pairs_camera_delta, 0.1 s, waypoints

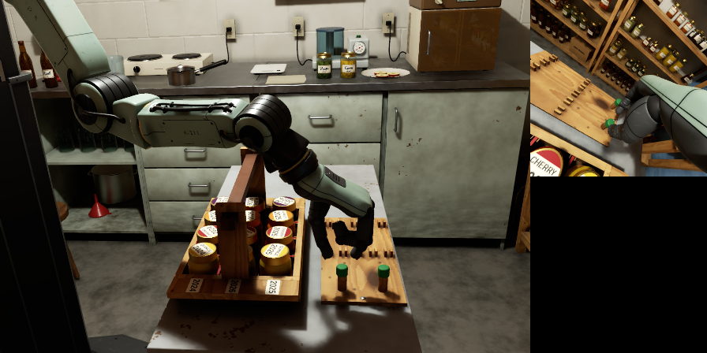R 131 125 839, 4 92 39, 99 0 -12, 14, tips 20 32 149, 20 80 150, 8 52 90, -13 48 80. Base. Camera 531, -5 -92 -38

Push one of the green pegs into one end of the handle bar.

position x=+0 y=+15 z=+5 rotation rx=-0.1 ry=-0.5 rz=-0.8 grip=+1 thumb thumb_x=+0 thumb_y=+0 thumb_z=+0 index index_x=+0 index_y=+1 index_z=+1 middle middle_x=+0 middle_y=+1 middle_z=-1 ring ring_x=+0 ring_y=+0 ring_z=+0 | base forward=+0 left=+0 turn_left=+0.0
